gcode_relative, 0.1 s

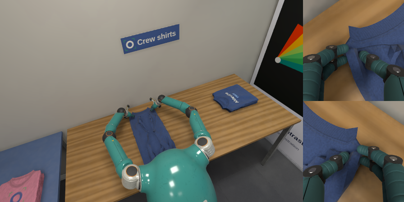R 781 -117 22, 49 30 -82, 62 -78 9, 15, tips 0 -16 146, 12 14 147, -12 18 147. L 784 107 21, 48 -30 -82, -63 -77 -9, 18, tips 0 18 145, 12 -16 146, -12 -18 147. Base. Camera -365 168 1185, 72 -18 -67, -34 -93 -11

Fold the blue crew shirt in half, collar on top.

T1 G91 G1 X-0.8 Y0.7 Z0.2 A0.0 B0.0 C0.0 S4.8
T1 M100 (thumb) 0.0 1.7 0.0
T1 M100 (index) 0.0 -1.8 0.1
T1 M100 (middle) 0.0 -1.1 -0.8
T2 G91 G1 X-0.8 Y-1.3 Z-0.8 A0.0 B0.0 C0.0 S10.7
T2 M100 (thumb) 0.0 -1.3 0.0
T2 M100 (index) 0.0 2.1 0.0
